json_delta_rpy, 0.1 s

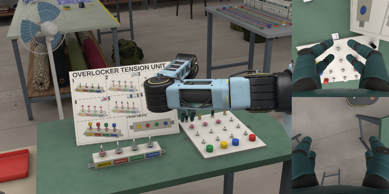R 361 -307 279, 0 0 -100, 0 100 0, 112, tips 19 -66 131, 19 66 131, -19 66 131, -19 -66 131. L 443 402 100, 0 0 -100, 100 10 0, 27, tips 19 21 131, 19 -21 131, -19 -21 131, -19 21 131. Base. Camera -801 492 770, 90 5 -42, 3 -100 -5

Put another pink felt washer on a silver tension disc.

{"left": {"position": {"x": 10.9, "y": -20.0, "z": -4.2}, "rotation": {"roll": 0.0, "pitch": -0.1, "yaw": -0.7}}}
